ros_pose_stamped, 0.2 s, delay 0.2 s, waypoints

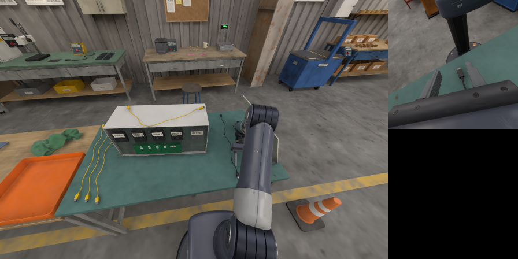R 414 -121 85, -80 6 -60, 9 100 -3, 54. Base. Head 0 45. Camera 24 153 760, 71 0 -70, 0 -100 0
pose: {position: {x: 0.4144, y: -0.1213, z: 0.0853}, orientation: {x: -0.047, y: -0.894, z: -0.009, w: 0.446}}
gripper: {position: 0.0535}
base: {forward: 0.0000, left: 0.0000, turn_left: 0.000}
head: {pan: -0.001, tilt: 0.781}

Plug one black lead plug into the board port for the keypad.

pose: {position: {x: 0.3946, y: -0.1179, z: 0.0451}, orientation: {x: -0.057, y: -0.880, z: -0.022, w: 0.470}}
base: {forward: 0.0007, left: -0.0003, turn_left: -0.001}
head: {pan: 0.018, tilt: 0.778}
